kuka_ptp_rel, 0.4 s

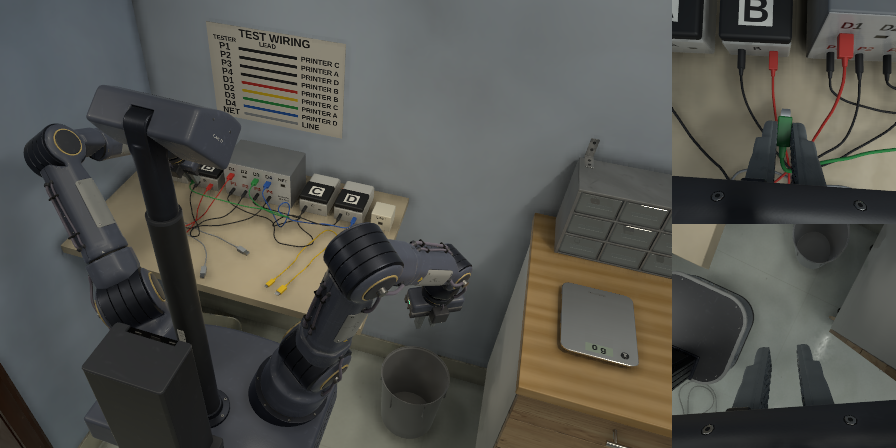R joints 28 -9 -10 125 -8 48 -66, 275 -384 135, 18 10 -98, 49 -87 0, 22. L joints 41 31 38 89 -46 44 9, 575 351 130, 42 -3 -91, -5 -100 1, 11. Torso joints 516. Base. Camera -547 -414 1116, 72 21 -66, 31 -95 3

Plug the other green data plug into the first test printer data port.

L: PTP_REL {A1 0.14, A2 1.40, A3 -0.95, A4 -3.06, A5 0.41, A6 1.02, A7 -0.26}
L: GRIP(0.0)
